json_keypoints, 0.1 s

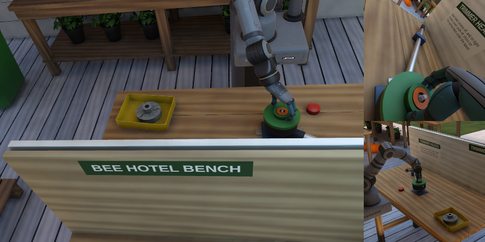R 512 47 107, 0 0 -100, 75 66 0, 50, tips 12 8 104, 19 70 105, 4 70 105. Base. Camera 1263 -109 918, -65 -16 -74, -9 99 -13
{"arm": {"points": [512.4, 47.0, 226.6, 486.1, 24.4, 106.6, 538.5, 70.1, 106.6], "thumb": [12.3, 8.1, 104.1], "index": [18.7, 70.4, 105.4], "middle": [3.7, 69.9, 105.4]}, "base": [0.0, 0.0, 0.000]}

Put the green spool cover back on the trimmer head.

{"arm": {"points": [512.0, 47.3, 226.5, 484.1, 23.2, 106.5, 539.5, 71.7, 106.5], "thumb": [12.3, 5.9, 104.2], "index": [18.7, 72.1, 105.4], "middle": [3.7, 73.3, 105.3]}, "base": [0.0, -0.1, 0.000]}
